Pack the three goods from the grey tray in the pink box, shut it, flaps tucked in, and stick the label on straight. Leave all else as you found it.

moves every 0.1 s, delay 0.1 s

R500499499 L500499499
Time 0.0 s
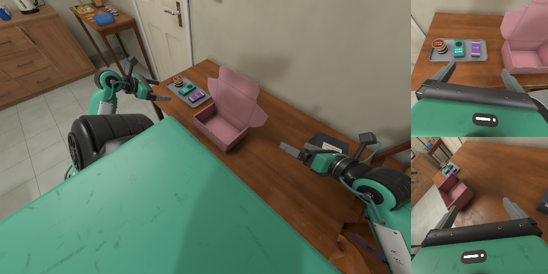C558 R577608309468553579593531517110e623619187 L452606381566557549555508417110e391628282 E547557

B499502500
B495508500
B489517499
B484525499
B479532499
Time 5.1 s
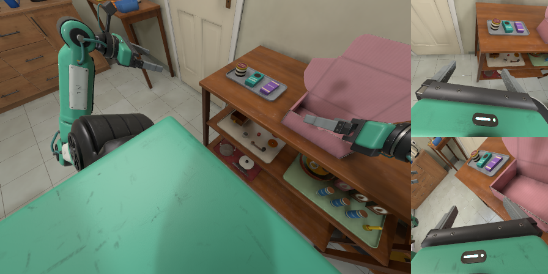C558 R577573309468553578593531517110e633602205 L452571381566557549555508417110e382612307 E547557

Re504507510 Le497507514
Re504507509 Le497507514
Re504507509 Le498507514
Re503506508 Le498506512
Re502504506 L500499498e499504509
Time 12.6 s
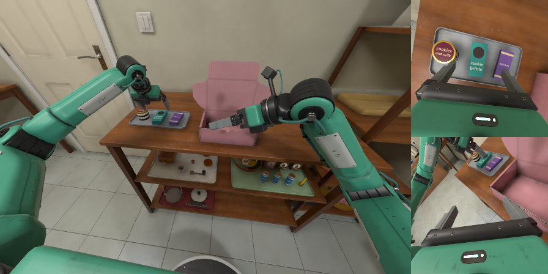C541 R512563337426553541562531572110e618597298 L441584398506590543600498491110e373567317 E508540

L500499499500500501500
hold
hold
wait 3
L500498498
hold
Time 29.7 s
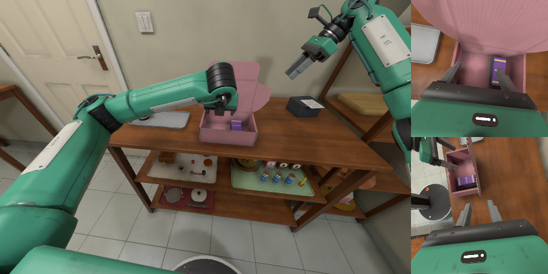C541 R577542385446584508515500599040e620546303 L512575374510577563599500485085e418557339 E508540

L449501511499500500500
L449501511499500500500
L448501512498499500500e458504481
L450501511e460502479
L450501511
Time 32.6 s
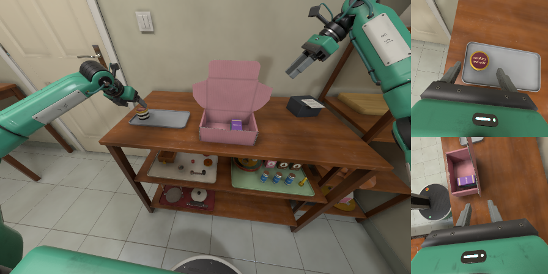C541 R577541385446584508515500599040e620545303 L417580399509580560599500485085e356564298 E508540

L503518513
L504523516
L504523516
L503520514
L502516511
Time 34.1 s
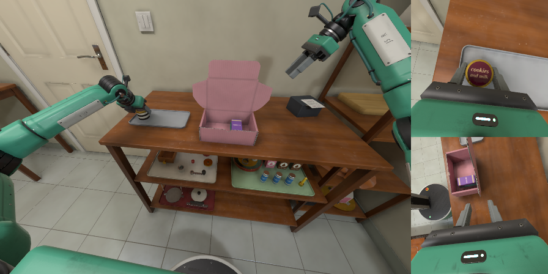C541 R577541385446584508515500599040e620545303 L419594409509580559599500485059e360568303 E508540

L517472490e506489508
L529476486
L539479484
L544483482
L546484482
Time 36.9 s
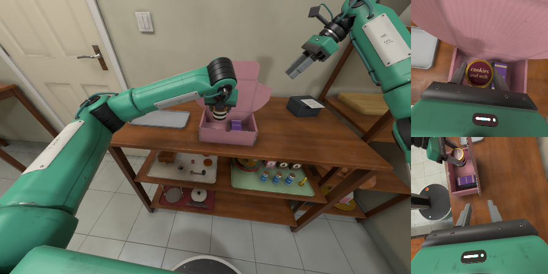C541 R577542385446584508515500599040e620545303 L515575379509580559599500485059e422556339 E508540

hold
hold
R492507500 L499510500
R484516501 L498522501
R480522502 L496528502
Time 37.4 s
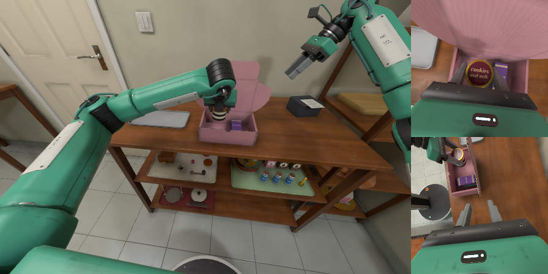C541 R575543385446584508515500599040e620547303 L515577379509580559599500485059e421557339 E508540

R479524502 L497528502
R480524501 L498524501
R483523501 L498518500
R487519501 L499514500e497506499
R489514500 L499511500
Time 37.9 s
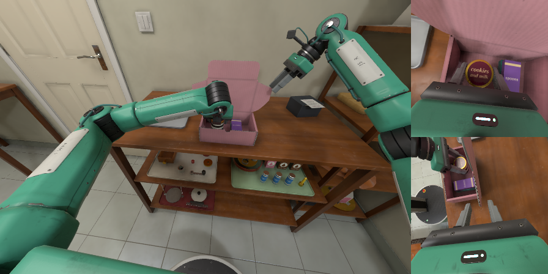C541 R565556386446584508515500599040e620555304 L514591380509580559599500485059e418565339 E508540

R494507499 L499506498
hold
R499499499
R499499499500500500460 L500499500500500500512
hold
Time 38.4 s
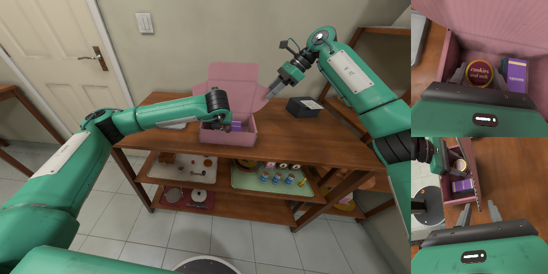C541 R563562387446584508515500599040e620559304 L514596380509580559599500485059e418568338 E508540

hold
hold
hold
hold
L499485495
L498471491
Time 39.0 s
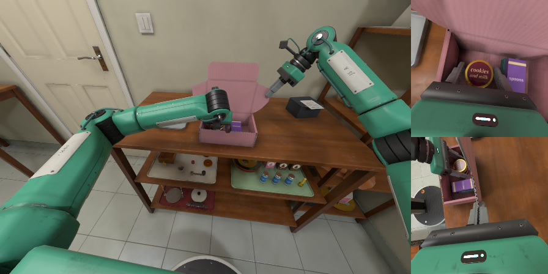C541 R562562387446584508515500599002e620559304 L514596381509580559599500485071e418568339 E508540

L500462488501502500500
L504459489501504500460
L508454491500506500460
L512449493500509500460
L516447498501511500463
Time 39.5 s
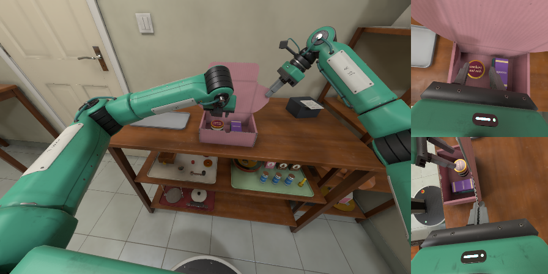C541 R562562387446584508515500599002e620559304 L515576376512579559598500480037e420557339 E508540

L519449502501511499500
L521449504501512499500
L521450506501512499500
L521451506501512499500
L522450506502512499500
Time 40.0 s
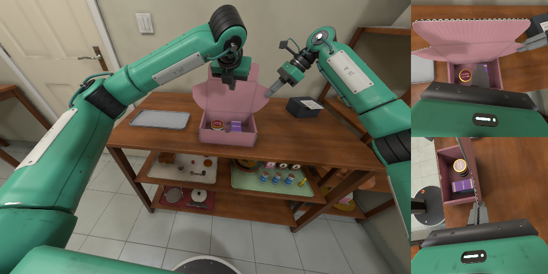C541 R562562387446584508515500599002e620559304 L526548377526579556591500459000e428543339 E508540

L523452511502512499500
L523460519501512499500
L523475532501510499500
L521492540502508499500
L515515534502505500500
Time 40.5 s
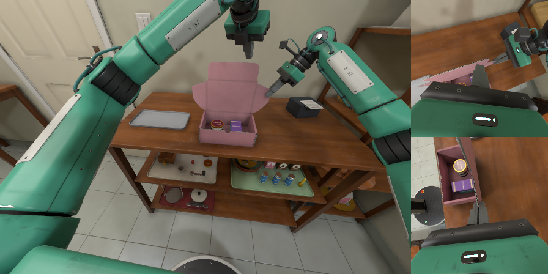C541 R562562387446584508515500599002e620559304 L540525388538578550580500439000e443531336 E508540

L508531519501503500500
L500526494
L495513472
L493509461
L493516462
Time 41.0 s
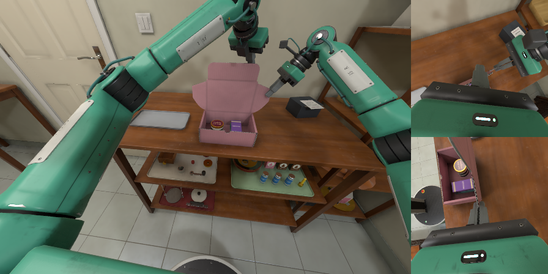C541 R562562387446584508514500599002e620559304 L544535391541577549576500435000e444537337 E508540

L495525469
L496533477
L497538491
L499539503
L501532513
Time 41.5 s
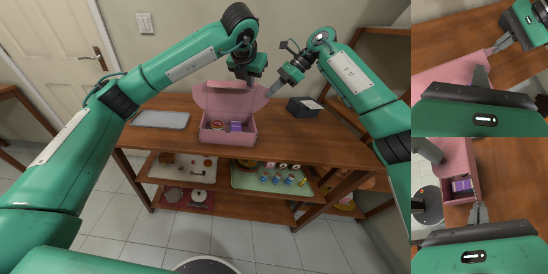C541 R562562387446583509514499599003e620559304 L542549378542576550576501435000e435546340 E508540

L501522514
L498504501499501500500
L492488487499503501500
L481472486500508501500
L472465492499513501500
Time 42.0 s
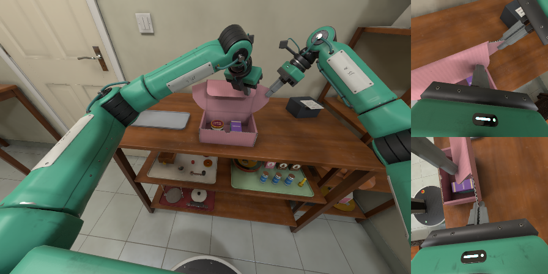C541 R562562387446583508515500599002e620559304 L541556379543577548574500433000e433550340 E508540

L468468501499516502500
L470474508499517502500
L469480511499518502500
L468485512499518502500
L465491513499517502500
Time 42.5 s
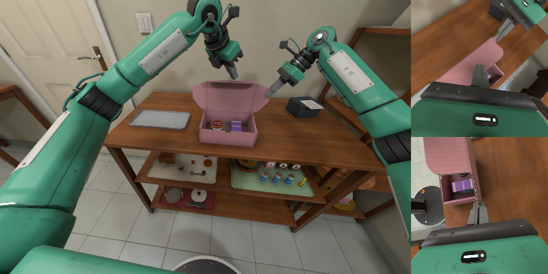C541 R562562387446583508515500599002e620559304 L525541380552579533551502414000e422546338 E508540

L463496514499517502500
L462498514499518502500
L462498514499518502500
L463500513499518502500
L464503512500517502540
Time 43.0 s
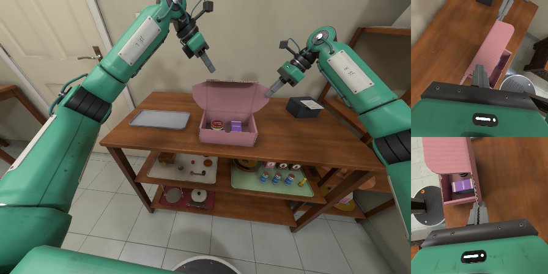C541 R563562387446584508515500599002e620559304 L505538389557581512519501402000e414548337 E508540

L464509513500515502540
L463516514500514502540
L468526513499512502521
L477533510499510502500
L494533505500506501500
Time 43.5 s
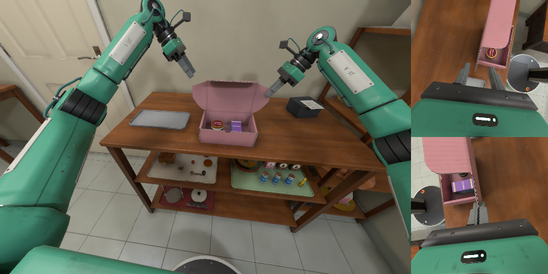C541 R563562387446584508515500599002e620559304 L486546397555583495491500400046e410551336 E508540

L510528499
L515523496
L513518497
L507510498
hold
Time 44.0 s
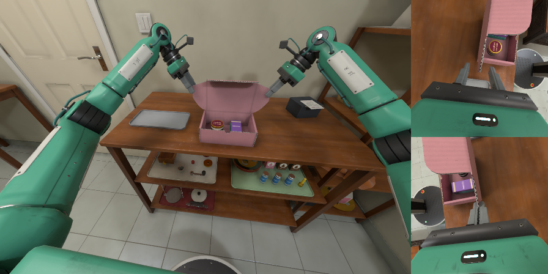C541 R562562387446583508515500599002e620559304 L488561397554584492485500401046e409559336 E508540

hold
L500499498500500500460
L500499499500500500460
L499499499500500500460
hold
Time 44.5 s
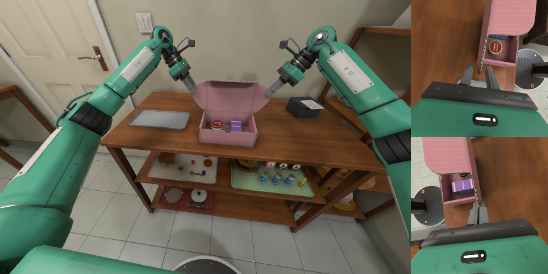C541 R563562387446584508515500599002e620559304 L489562397554584492485500401019e410560336 E508540

hold
hold
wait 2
R500499496500505500500 L500499497500495500500
R499499494500510500500 L500499495500490500500e493506498
R498499493500514500500 L499499492500486500500e489509497
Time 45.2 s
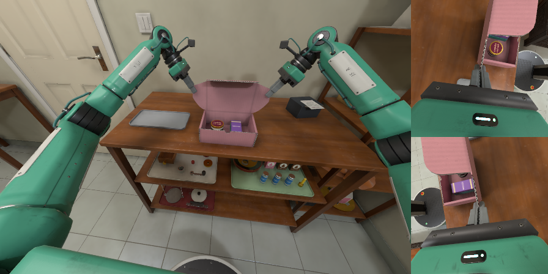C541 R563562386446583511520500598002e621559303 L489562397554584495491500400002e409560336 E508540

R498499492500516500500 L500499491500483500500
R497499492500518500500 L500499491500482500500
R497499492500518500500 L501499492500482500500
R496499492500518500500 L501499492500482500500
R496499492499518500500 L502499492499482501500
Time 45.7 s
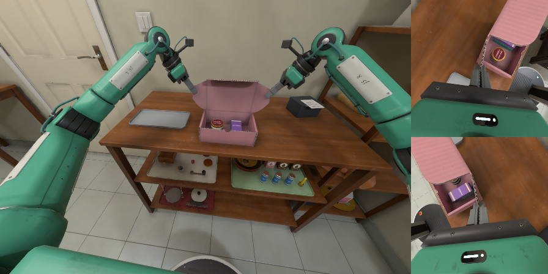C541 R561561383452583528550500586002e628560298 L489561393553584513523501403002e400562333 E508540

R495498492499518500500 L502499491499482501500
R495499493500518499500 L503499492500482501500
R494499493500518499500 L504499492500482500500
R494499493500518500500 L504499492500482500500
R494499494499518500500 L504499493500482500500
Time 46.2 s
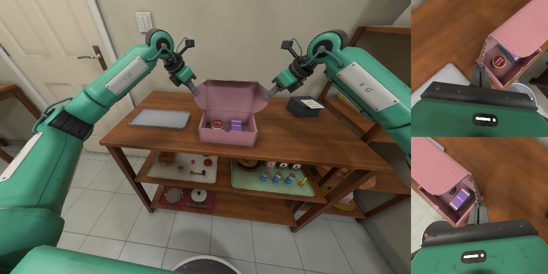C541 R558561379465583543577500564002e632559294 L491561389546584531555500417002e396561332 E508540

R493499495499518500500 L505499493500482500500
R493499495500518500500 L505499493500482500500
R493499495500518500500 L506499494500482500500
R492499495500518500500 L506499494501482500500
R492499495501518500500 L506500493502482500500
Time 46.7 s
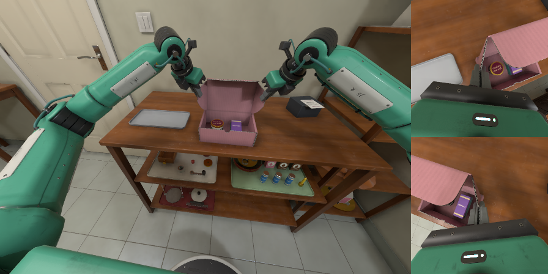C541 R555561377482583552595500533002e631556295 L494561386532584545581500441002e399558333 E508540

R492500495503517500500 L506500493503482499500
R492501495503517500500 L506501493503482499500
R491501494505517500500 L506501493505483499500
R491502493507517500500 L506503492507484498500
R492504492509515500500 L505504490509485497500
